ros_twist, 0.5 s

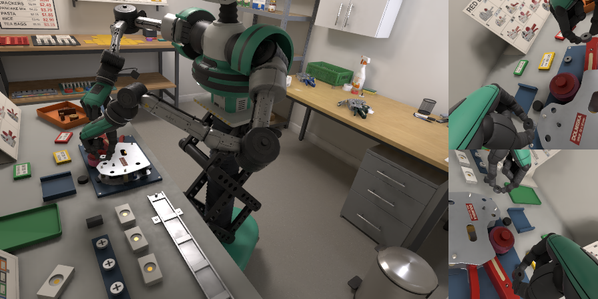R 448 -92 91, 0 1 -100, 82 57 0, 6, tips 15 32 124, 15 62 125, 7 44 64, -10 41 57, -21 41 52. L 498 111 97, 1 0 -100, -77 64 0, 6, tips 15 -33 124, 15 -62 125, 6 -44 64, -10 -41 58, -21 -41 52. Base. Camera 632 815 537, -54 -67 -51, -81 58 10

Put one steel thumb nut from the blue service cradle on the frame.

right_twist: {linear: {x: -0.124, y: 0.132, z: -0.027}, angular: {x: -0.01, y: -0.01, z: -0.24}}
right_gripper: {position: 0.000}
right_thumb: {thumb_x: 0.000, thumb_y: 0.000, thumb_z: 0.000}
right_index: {index_x: 0.000, index_y: -0.002, index_z: -0.001}
right_middle: {middle_x: 0.000, middle_y: 0.002, middle_z: -0.003}
right_ring: {ring_x: 0.001, ring_y: 0.002, ring_z: -0.002}
right_little: {little_x: -0.001, little_y: 0.002, little_z: -0.002}
left_twist: {linear: {x: -0.079, y: 0.039, z: -0.049}, angular: {x: 0.01, y: 0.00, z: -0.15}}
left_gripper: {position: 0.000}
left_thumb: {thumb_x: 0.000, thumb_y: 0.000, thumb_z: 0.000}
left_index: {index_x: 0.000, index_y: 0.000, index_z: 0.000}
left_middle: {middle_x: 0.000, middle_y: -0.002, middle_z: -0.003}
left_ring: {ring_x: -0.002, ring_y: -0.004, ring_z: -0.004}
left_little: {little_x: -0.001, little_y: -0.003, little_z: -0.002}
cmd_vel: {linear: {x: 0.000, y: 0.000}, angular: {z: 0.000}}
